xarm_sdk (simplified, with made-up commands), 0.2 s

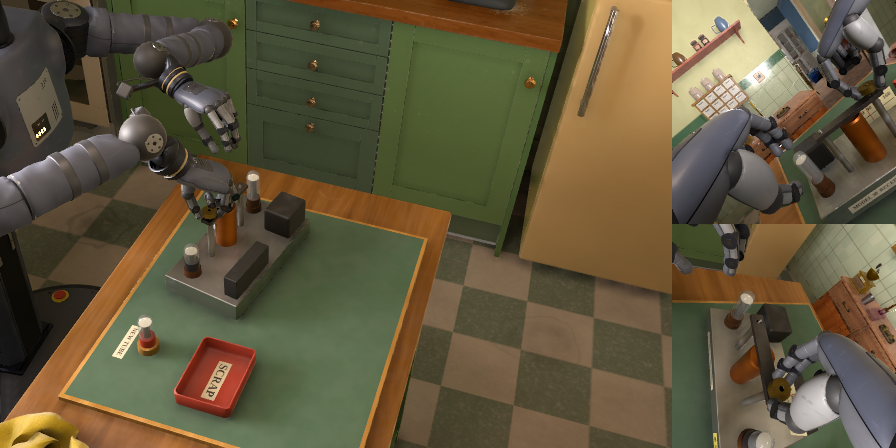R 519 -168 166, 0 0 -100, 81 59 0, 20, tips 15 29 124, 24 63 125, 6 64 125, -10 40 64, -21 39 57. L 489 5 182, 49 -23 -84, -76 36 -55, 37, tips 15 -21 125, 24 -73 126, 6 -73 125, -10 -40 66, -21 -39 60. Camera 881 -1162 1073, -10 74 -66, 98 19 7
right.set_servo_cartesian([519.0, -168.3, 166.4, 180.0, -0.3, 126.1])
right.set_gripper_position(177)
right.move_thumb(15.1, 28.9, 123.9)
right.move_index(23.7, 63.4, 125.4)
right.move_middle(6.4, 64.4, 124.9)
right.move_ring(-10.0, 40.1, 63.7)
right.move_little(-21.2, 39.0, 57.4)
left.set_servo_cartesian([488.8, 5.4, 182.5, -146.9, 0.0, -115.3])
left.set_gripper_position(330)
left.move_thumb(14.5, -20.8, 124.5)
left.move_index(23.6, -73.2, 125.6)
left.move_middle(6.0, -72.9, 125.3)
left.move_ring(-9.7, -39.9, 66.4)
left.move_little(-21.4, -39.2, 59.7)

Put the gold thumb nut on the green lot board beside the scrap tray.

right.set_servo_cartesian([519.1, -168.4, 167.0, 179.9, -0.3, 126.1])
right.set_gripper_position(49)
right.move_thumb(15.9, 38.9, 121.2)
right.move_index(22.8, 57.8, 123.9)
right.move_middle(6.3, 60.8, 123.5)
right.move_ring(-10.0, 40.1, 60.8)
right.move_little(-20.3, 40.0, 54.5)
left.set_servo_cartesian([488.7, 5.5, 182.5, -146.9, 0.0, -115.3])
left.set_gripper_position(333)
left.move_thumb(14.7, -20.6, 124.5)
left.move_index(23.5, -73.5, 125.9)
left.move_middle(6.0, -73.1, 125.3)
left.move_ring(-9.7, -40.0, 66.5)
left.move_little(-20.9, -39.7, 58.9)
